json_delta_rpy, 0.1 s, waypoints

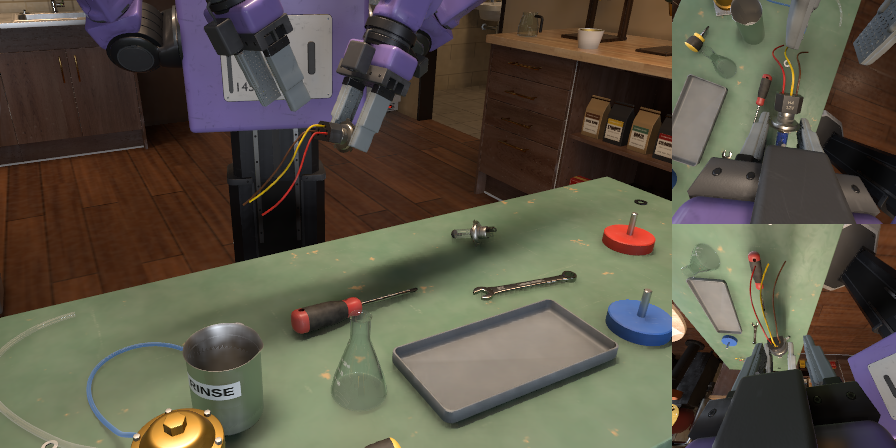R 470 -15 1145, -12 39 -91, -86 -50 -10, 54. L 449 73 1082, 22 -42 -88, -89 -46 0, 41. Base. Camera 1172 -60 1306, -89 14 -44, 16 99 0

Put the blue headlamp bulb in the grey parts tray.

{"right": {"position": {"x": -1.2, "y": -70.7, "z": 10.0}, "rotation": {"roll": -0.4, "pitch": 0.3, "yaw": -0.2}}, "left": {"position": {"x": 11.5, "y": 8.3, "z": 0.0}, "rotation": {"roll": 0.1, "pitch": 0.0, "yaw": 0.0}, "grip": 0.33}, "base": {"forward": 0.7, "left": 0.0, "turn_left": -0.1}}
